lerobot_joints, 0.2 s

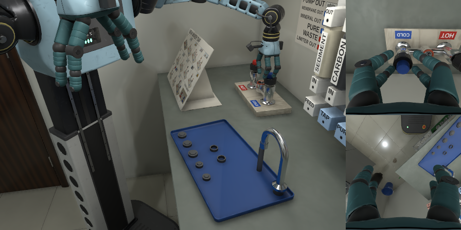R joints -21 134 46 119 -47 83 143, 366 -187 445, 0 0 -100, 0 100 0, 112, tips 19 -66 131, 19 66 131, -19 66 131, -19 -66 131. L joints 52 89 -71 84 -89 71 128, 385 566 166, 0 0 -100, -69 72 0, 36, tips 18 26 131, 19 -26 131, -19 -26 131, -19 26 131. Torso joints 830. Base. Camera 717 -435 586, -56 66 -51, 79 61 -7
{"right_j1.pos": -21.4, "right_j2.pos": 134.2, "right_j3.pos": 46.4, "right_j4.pos": 119.5, "right_j5.pos": -46.9, "right_j6.pos": 83.2, "right_j7.pos": 142.9, "right_grip.pos": 100, "right_thumb_x.pos": 18.6, "right_thumb_y.pos": -65.9, "right_thumb_z.pos": 131.2, "right_index_x.pos": 18.6, "right_index_y.pos": 65.7, "right_index_z.pos": 131.2, "right_middle_x.pos": -18.6, "right_middle_y.pos": 65.7, "right_middle_z.pos": 131.2, "right_ring_x.pos": -18.6, "right_ring_y.pos": -65.7, "right_ring_z.pos": 131.2, "left_j1.pos": 52.1, "left_j2.pos": 89.1, "left_j3.pos": -71.2, "left_j4.pos": 84.0, "left_j5.pos": -88.7, "left_j6.pos": 71.2, "left_j7.pos": 128.3, "left_grip.pos": 32, "left_thumb_x.pos": 18.2, "left_thumb_y.pos": 25.9, "left_thumb_z.pos": 130.9, "left_index_x.pos": 18.6, "left_index_y.pos": -25.9, "left_index_z.pos": 130.8, "left_middle_x.pos": -18.6, "left_middle_y.pos": -25.7, "left_middle_z.pos": 131.2, "left_ring_x.pos": -18.6, "left_ring_y.pos": 25.9, "left_ring_z.pos": 131.1, "t1.pos": 829.8, "forward.pos": 0.0, "left.pos": 0.0, "turn_left.pos": 0.0}

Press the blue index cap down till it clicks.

{"right_j1.pos": -21.5, "right_j2.pos": 134.2, "right_j3.pos": 46.3, "right_j4.pos": 119.5, "right_j5.pos": -46.9, "right_j6.pos": 83.1, "right_j7.pos": 142.9, "right_grip.pos": 100, "right_thumb_x.pos": 18.6, "right_thumb_y.pos": -65.8, "right_thumb_z.pos": 131.2, "right_index_x.pos": 18.6, "right_index_y.pos": 65.7, "right_index_z.pos": 131.2, "right_middle_x.pos": -18.6, "right_middle_y.pos": 65.7, "right_middle_z.pos": 131.2, "right_ring_x.pos": -18.6, "right_ring_y.pos": -65.7, "right_ring_z.pos": 131.2, "left_j1.pos": 51.7, "left_j2.pos": 88.7, "left_j3.pos": -71.4, "left_j4.pos": 83.6, "left_j5.pos": -88.8, "left_j6.pos": 70.4, "left_j7.pos": 128.3, "left_grip.pos": 32, "left_thumb_x.pos": 18.2, "left_thumb_y.pos": 25.7, "left_thumb_z.pos": 130.9, "left_index_x.pos": 18.6, "left_index_y.pos": -25.7, "left_index_z.pos": 130.8, "left_middle_x.pos": -18.6, "left_middle_y.pos": -25.3, "left_middle_z.pos": 131.2, "left_ring_x.pos": -18.6, "left_ring_y.pos": 25.6, "left_ring_z.pos": 131.1, "t1.pos": 829.9, "forward.pos": 0.0, "left.pos": 0.0, "turn_left.pos": 0.0}
